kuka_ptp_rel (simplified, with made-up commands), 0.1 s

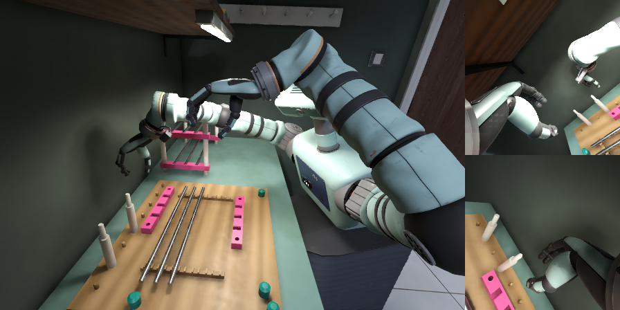R joints 128 33 -71 55 103 -99 81, 724 -14 198, -1 -1 -100, 100 0 -1, 40, tips 12 13 105, 18 65 105, 3 66 105. L joints 143 83 -63 111 115 -101 86, 538 171 385, 41 -8 -91, -89 16 -42, 43, tips 9 -11 104, 18 -67 106, 4 -67 105. Torso joints 73. Base. Camera 576 566 512, -20 -88 -42, -98 20 4

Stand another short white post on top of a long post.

R: PTP_REL {A1 -0.12, A2 -3.27, A3 0.32, A4 -5.07, A5 -1.66, A6 2.62, A7 -3.57}
R: GRIP(40.0)
